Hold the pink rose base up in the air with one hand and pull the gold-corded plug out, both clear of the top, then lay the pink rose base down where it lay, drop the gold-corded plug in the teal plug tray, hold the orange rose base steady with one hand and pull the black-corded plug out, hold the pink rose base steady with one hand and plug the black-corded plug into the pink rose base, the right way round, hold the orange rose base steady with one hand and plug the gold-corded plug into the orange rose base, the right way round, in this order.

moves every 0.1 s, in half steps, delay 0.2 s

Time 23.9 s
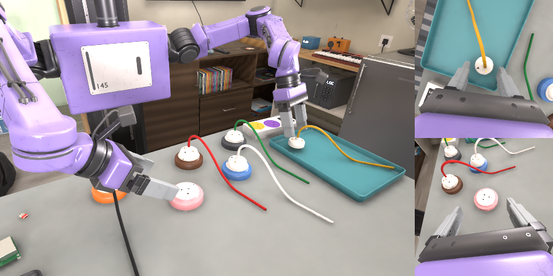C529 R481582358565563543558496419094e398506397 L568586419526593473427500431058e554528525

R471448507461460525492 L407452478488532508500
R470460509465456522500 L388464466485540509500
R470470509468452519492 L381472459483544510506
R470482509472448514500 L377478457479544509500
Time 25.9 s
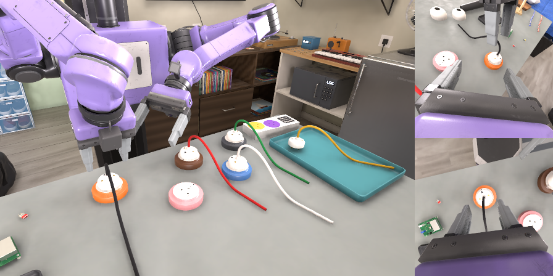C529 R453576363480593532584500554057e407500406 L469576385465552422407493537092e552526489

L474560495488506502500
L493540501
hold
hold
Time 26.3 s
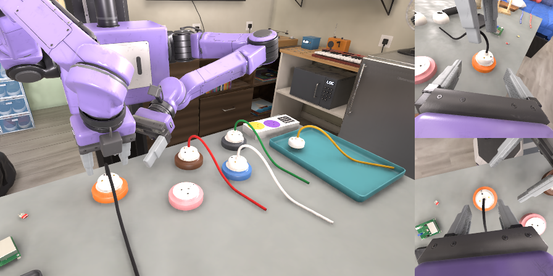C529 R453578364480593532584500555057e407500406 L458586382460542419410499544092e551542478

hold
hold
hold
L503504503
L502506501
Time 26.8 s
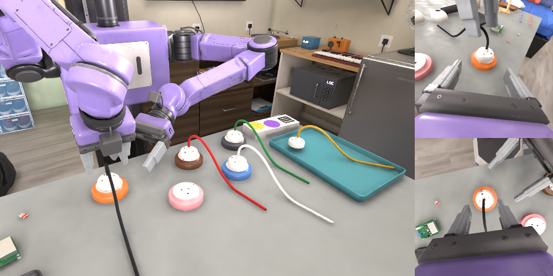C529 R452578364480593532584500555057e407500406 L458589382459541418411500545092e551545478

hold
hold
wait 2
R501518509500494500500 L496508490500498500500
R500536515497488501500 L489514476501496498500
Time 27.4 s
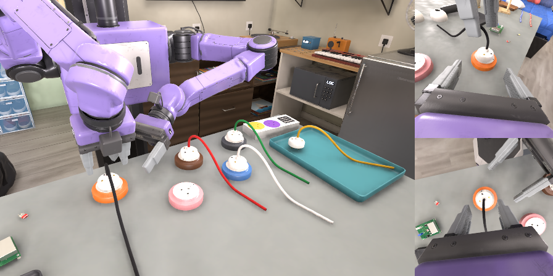C529 R452578364480593532584500555057e407500406 L457589381459541418411500545092e551545477

R496552520497488501500 L480520459499494497500
R493556523 L476524453498492499500
R489552521 L477524451500492500500
R490546518 L478522454500494500500
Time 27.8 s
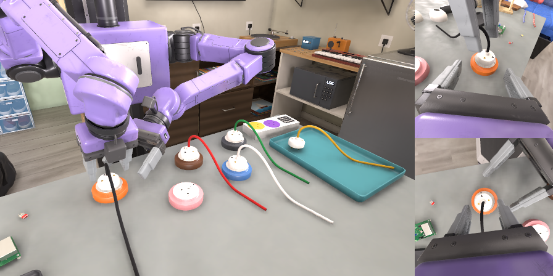C529 R452584366477593530581501559057e408500406 L455591376461541417410500543092e548546473

R495528513 L483520463
R499514508 L486516470
L494510484
hold
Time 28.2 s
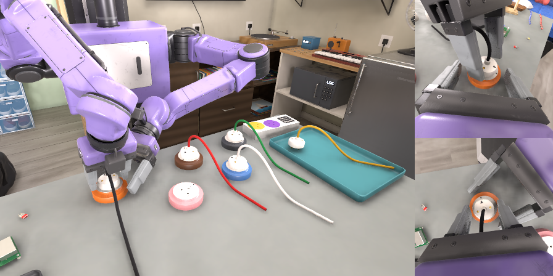C529 R450591368477593530580501559057e408501406 L451595367464541416408500540092e542549464

hold
hold
R503500503500498500460 L503504503500500500460
R503500503500498500460 L503504503500500500460
R503500503500500500460 L503504503500500500460
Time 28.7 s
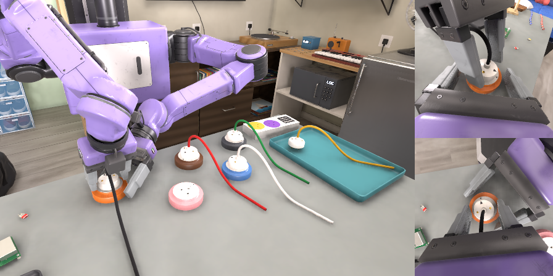C529 R450592369477593530580501559057e408501406 L450595366464541416408500540092e540549462

R502500505500500500490 L506504502500500500490
R500498504500500500490 L506506502500500500490
R500494504500500500490 L506510502500500500490e468502467
R500488504 L506512502e468506467
R502484505 L506514502
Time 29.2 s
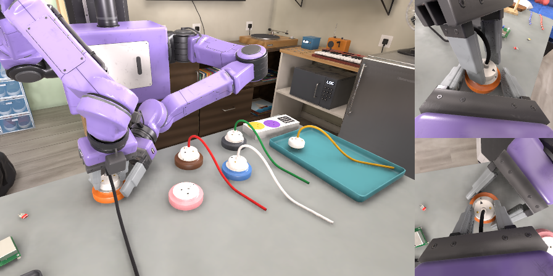C529 R450592368477593529580501560043e408501406 L450595366464541416408500540074e540549462

R502476505
R502470505 L507514503
R503464503 L507512503
R503462503 L506510502
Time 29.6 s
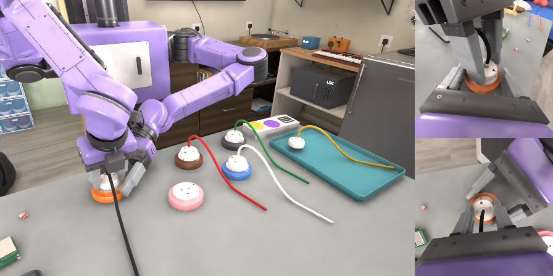C529 R450591368478593529580501559043e408500406 L450595366463539416408500540074e541551463

R503474503
L503504503
hold
hold
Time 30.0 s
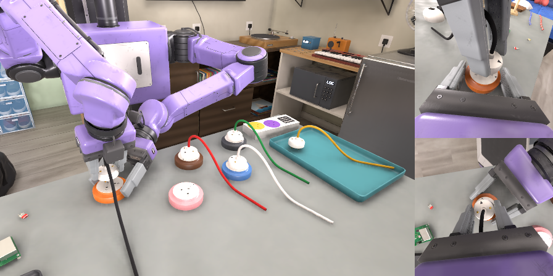C529 R450585369477593529580501560043e407499408 L450595366464540416408500540074e541551462

L503504503501500498520
hold
hold
L502504505500500500500
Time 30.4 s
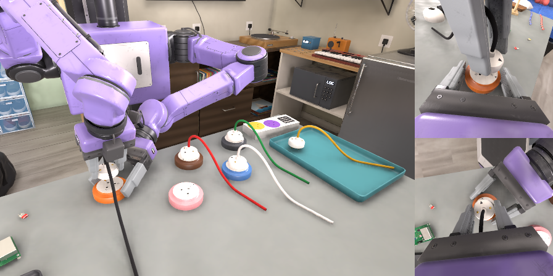C529 R450585369477593530580501560043e407498408 L450595366464541416408500540091e541550462

R503496503 L503502508
R504478500 L510498522
R509456495 L518490540
R517426490498506499500 L526484561
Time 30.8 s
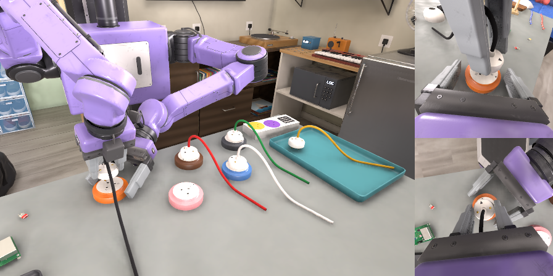C529 R450584368477593530580501560043e407498408 L450595366464541416408501540094e541550462

R529406488498514499500 L533478570500498500500
R543406485494530498500 L539470547504492500500
R552420485493544497500 L540462513511484500500
R556442486491554496500 L540456462516474498500e451428445
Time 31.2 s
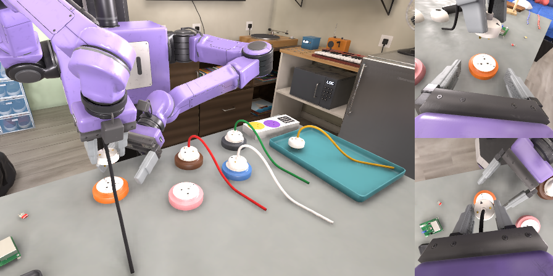C529 R453571366479593530583501555043e407497409 L454592375465541416408500539094e546548469

R557462487491558496500 L536456430518468499500
R558478490493560495500 L536464424518462499500
R560488492496560494500 L542474437518460499500
R560494492498560495500 L547486461516456498500
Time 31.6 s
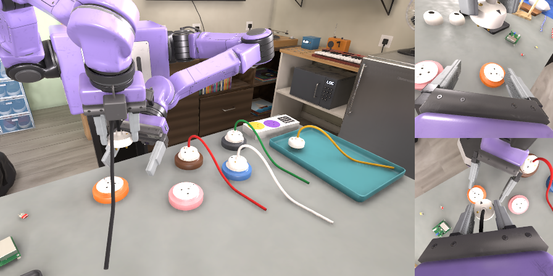C529 R463561363490595530597502526043e410498411 L461584368478549415403498524094e545538468

R560496492498560495500 L552494479512456496500e430476438
R558500492500560496500 L553500487508454497500
R557502494502560494500 L555502493505454498500
R557504494505558493500 L556502502502454496500
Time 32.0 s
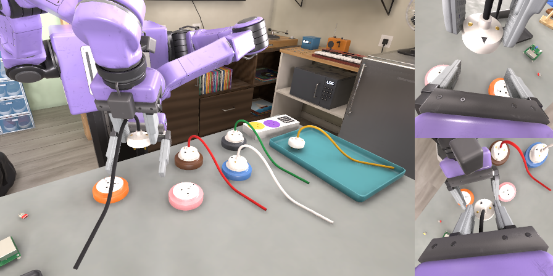C529 R473560361504595529599499490043e414501410 L469581361500556417400498498094e537530462

R557510494507558494500 L554502516500456496500e444496453
R557518494509558495500 L555504540496456494500
R557528494510558496500 L552508561494456493500
R554538496511554494500 L550518573492458494500
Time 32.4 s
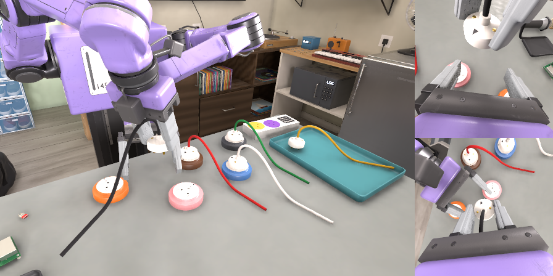C529 R483561359517594529589498455043e417505409 L477581361523557421404499472094e534527459

R547544502511548494500 L542532572492464494500e462502467
R532548511509534495500 L530542552493476495500e465516464
R517542516 L518544529e463528459
R507530514 L510532513
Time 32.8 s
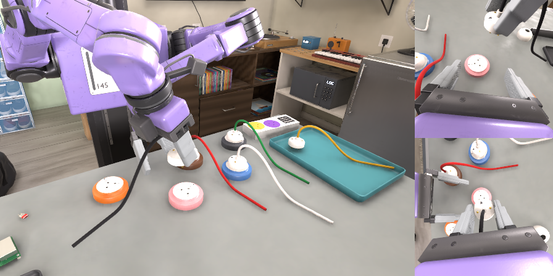C529 R492568357528592528571500429043e420510407 L485584372542553426413500450094e532524460

R502514512500502500500
hold
hold
hold
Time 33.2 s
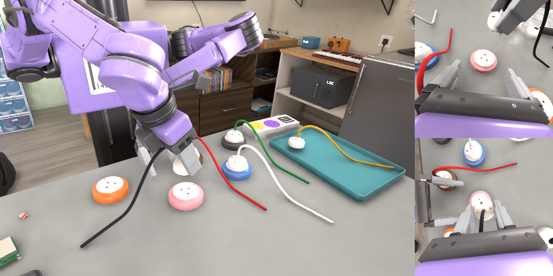C529 R493573358531591528567500426043e421510408 L486589374545552427415500447094e532527458

hold
R501516513 L512512488
R501534522 L522522473500502500500
R502552531500502500500 L533530457
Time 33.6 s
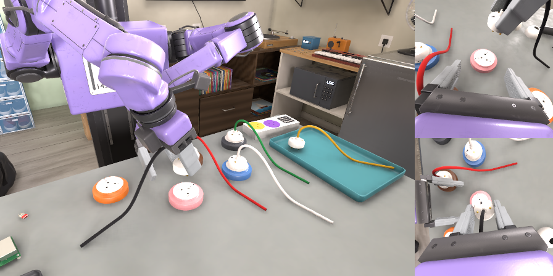C529 R493573359531591528567500426043e421509408 L486589374545552427415500448094e532527458

R503560534 L537532453e473534467
R503556529 L534528456498502499500e473536467
R503546523 L528522464
R502528516 L518514477
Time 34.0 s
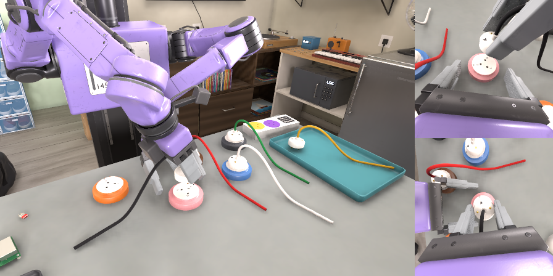C529 R493582363531591528566501425043e421508410 L491594366545552427415500448094e532530457

hold
hold
hold
L505502504500500500460
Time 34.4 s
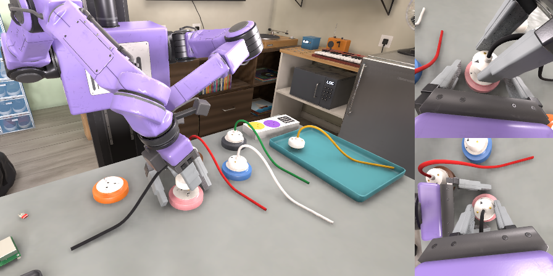C529 R493586365531591528566500425043e422509411 L493596362544551426414500449094e532533456

L505502504500500500460
L505502504500500500460
L504502506500500500490
L505502504500500500490
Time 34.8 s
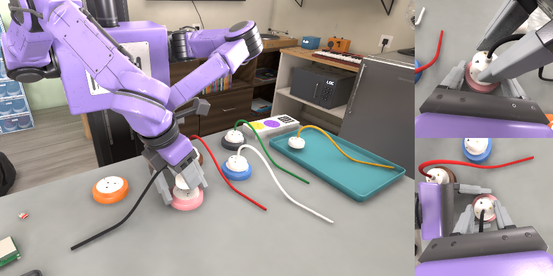C529 R493586365531591528566500425043e422509411 L493596362544551426414500449074e532533456

L503502503500500500490
L503502503
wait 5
R501506503497502503500
R501514503493504506500
R501520503e489522469
R503522503e483524463
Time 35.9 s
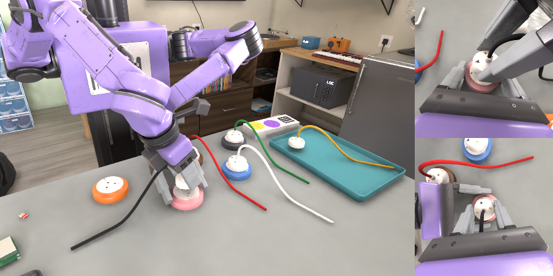C529 R493587365530591527566500425043e422509411 L493596362544552426414500449074e532532456

R501524503e481526457
R501528503
R501532503
R501532503
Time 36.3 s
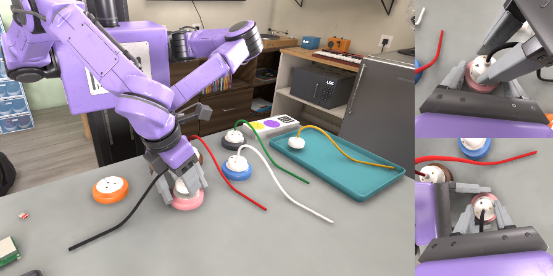C529 R493589365529593525565500424043e423509411 L494596362544551426414500449074e532532456

R501530503
hold
R501514503 L503504503
R501508503
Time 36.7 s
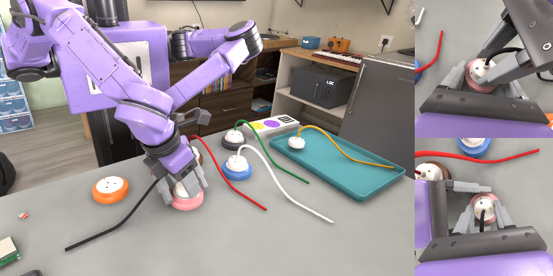C529 R493592364529592525566500424043e423510410 L494596362544551426414500449074e532532456

R501502503 L503506503
R501498503
R501496503
hold
hold
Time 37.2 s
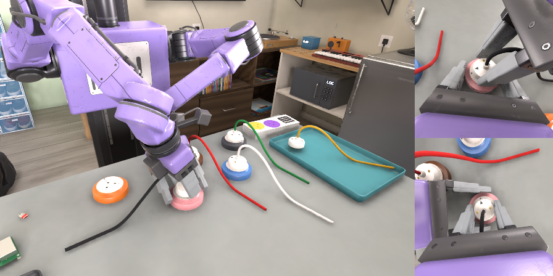C529 R493592364529592525565500424043e423510410 L494596362544551426414500449074e532532457

hold
R502498505 L505504504
R502500505500500500513 L505502504500498500520
hold
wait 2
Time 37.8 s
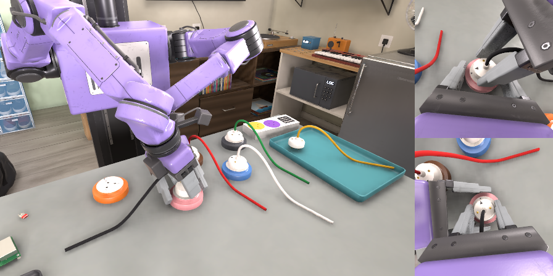C529 R493592364529593525565500424057e423510410 L493596362544552426414500449088e532532457

R500498504 L501500507
R494480500 L493492521
R488458493 L484482539e474494480
R481434488 L472470557e473488482
R476420485 L466460566e474480485
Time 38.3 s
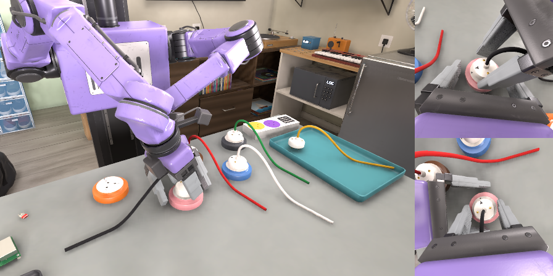C529 R493591364529593525565500424056e422509410 L493596363544552426414500449094e532532457

R475410483 L471436555e470468488
R473410482 L486414540e476462494
R465416481501500498500 L515404530506498507500e495462513
R451428482507498494503 L547414533512496518500e518470534
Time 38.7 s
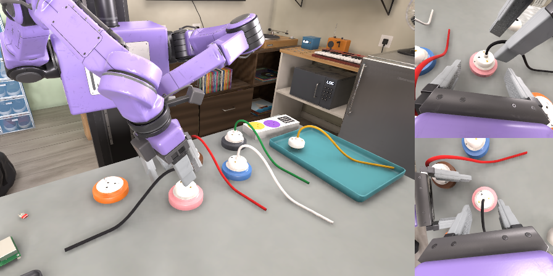C529 R490580361529593524565500424056e418505411 L488590371544552426414499449094e533527459

R426458484514496486500 L583444539517490531500e542490555
R401486487522494479517 L607476549522486542493e555512566
R384502488528492475500 L623498554526484546500e555526571
R375502489529492471515 L626506557527482548494e543528563
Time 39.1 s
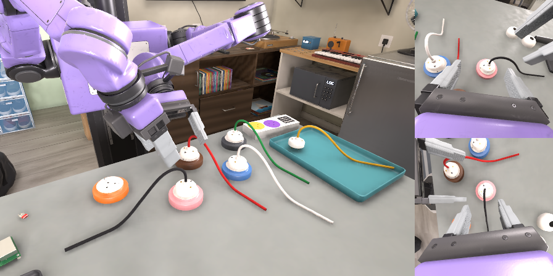C529 R481565357532591527566500425059e411500409 L493573378540559430416495447094e540521470

R375504489530492469500 L626506557530480547500e531524554
R376512491530492469504 L624506561531480545494e519520538
R385536491527492472500 L624506561533480544500
R395560493525494476500 L624506561533478544495
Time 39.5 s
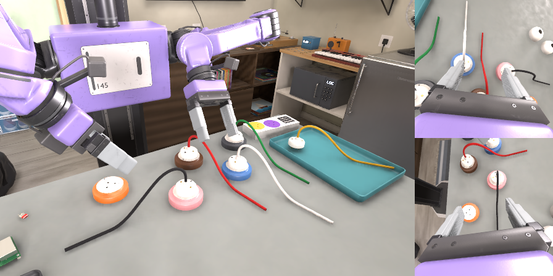C529 R460565353544579543569501428090e391497402 L513573387527579445425482436081e553528491

R416582499522496479500 L624506561534476543500
R438588509518496484500 L624504561536476539494
R472572521511496489500 L624502561538476538500e492488458
R501550529507498494500 L623502563539476536494e490486446
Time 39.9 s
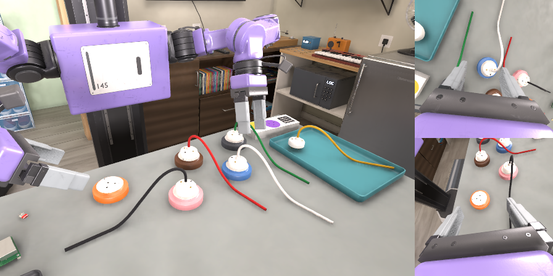C529 R441574351554563556572500430094e375504394 L534574397510593464440477424070e557532504

R513524525 L623502563540474534500e487482427
R512510518 L622504562541474532500
L612508558541476530500
L597516554537480526500
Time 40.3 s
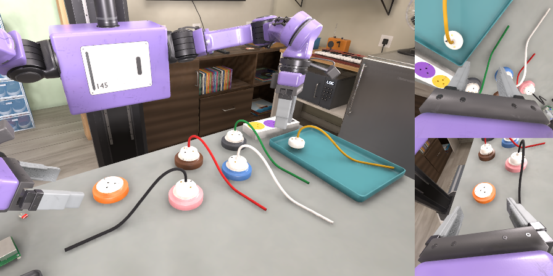C529 R437584353556557560573500431094e373509391 L555574407492599486456484411058e557533505

L564530540526486515500
L530538526515492506500
L507532514
hold
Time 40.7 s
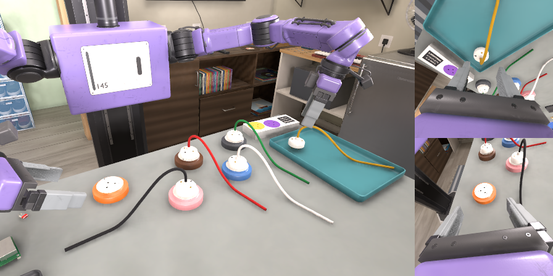C529 R438584354556557560573500431094e373509391 L572576416476597505470497405058e556532497

hold
hold
hold
R516510520500502500500 L492522503
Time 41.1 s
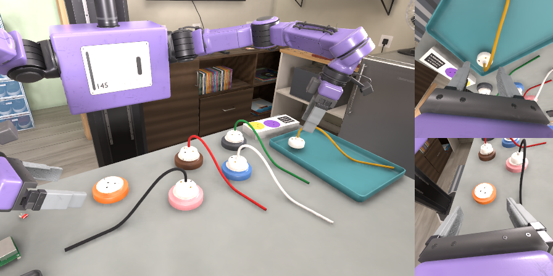C529 R438584354556557560573500431094e373509391 L573579417476597507471500404058e556533497

R530520532 L483542504502502501500
R543532546498504499500 L481558505
R550536551498504499500 L482562506
R551538554 L484558506e495516470
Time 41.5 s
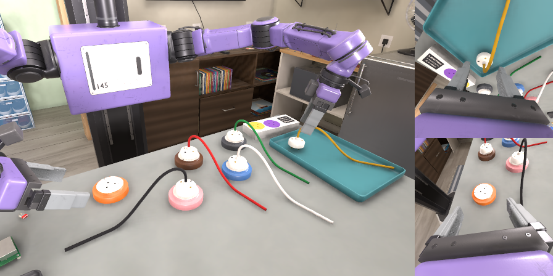C529 R439586356557557559572500431094e374509391 L571582417476597508471500404058e556534497

R549536553500504500500 L488550508
R543530546 L493534506
R534522538
R520514524
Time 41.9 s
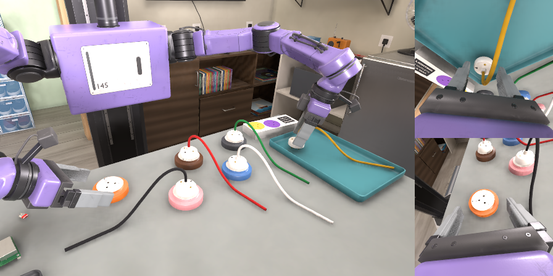C529 R448592364558558558571500429094e378508391 L568592418476597508470501405058e557538499

R512506514
hold
hold
R502500505500500500460 L500502504498500499460
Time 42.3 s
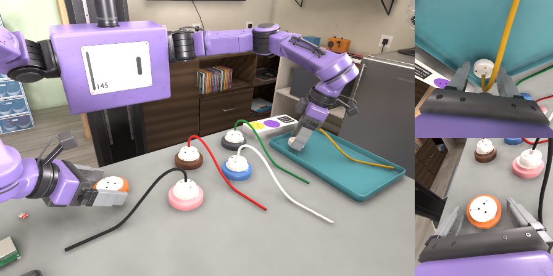C529 R452595368558558557570500429094e380508391 L568594418476597508470501405058e557538499

R502500505500500500460 L500502504498500499460
R502498505500500500460 L501502503499500502460
R502498505500500500490 L501504503499500502490
R502498505500500500490 L501500503500500500490
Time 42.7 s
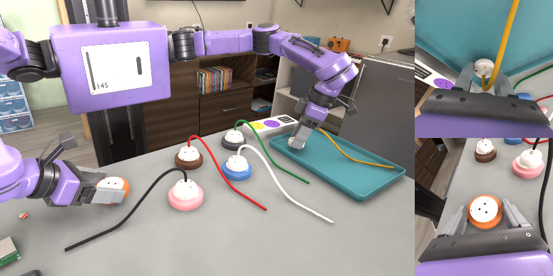C529 R452596368558558557570500429074e380508391 L568593418476597508470500405044e557538500

R502500505500500500490 L500482504500500500490
L500456504
L496424505
L488398508
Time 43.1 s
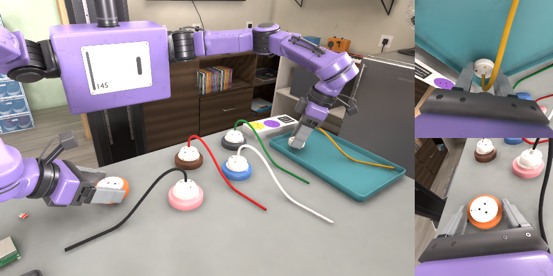C529 R452596368558558557570500429074e380508391 L568593418476597508470500405043e557538500

L475384513500498500500
L461380516500494500500
L443386517501490498500e477436473
L426396510503486499500e475438468
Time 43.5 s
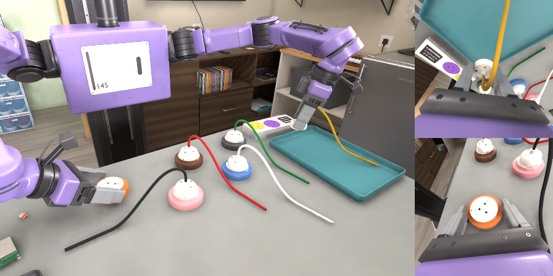C529 R452596368558558557570500429074e380508391 L566576419476597507471500404043e556532501

L406422495503478499500
L391448480501472498500
L381474468501466498500
L376490459500462500500
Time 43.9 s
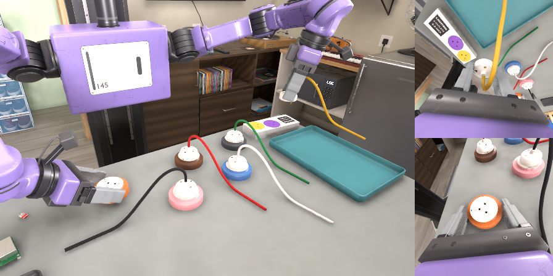C529 R452596368558558557570500429074e380508391 L554558420477597505478500402043e554524504

L375500456500460500500
L376502455498460499500e459454411
L376504455498462499500
L374504454497462501500
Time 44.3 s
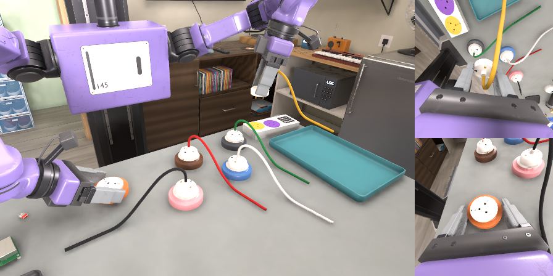C529 R452596368558558557570500429074e380508391 L533554412477597501500501400043e552518502

L374504454499462502500
L375502452497460501500
L377502453497460501500e421452389
L377502453497460501500
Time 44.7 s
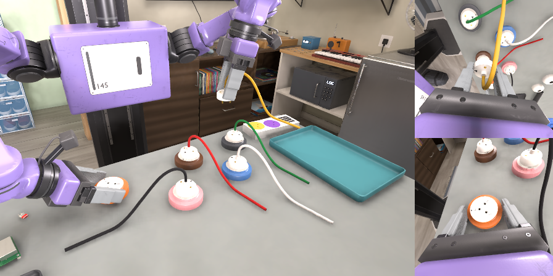C529 R452596368558558557570500429074e380508391 L511554403478598496523501403043e547512494

L376504455497462503500
L375504452497462503500
L375506452498462506500e387468387
L378510449498462506500e380480387
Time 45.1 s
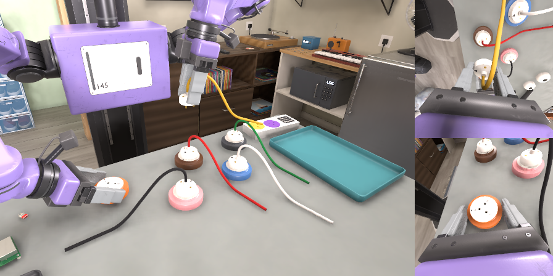C529 R452596368558558557570500429074e380508391 L489554394480598490545500411043e538504484

L392532442498466506500e382500383
L410554436497472503500e383518381
L430576434497480503500
L448586439497488501500
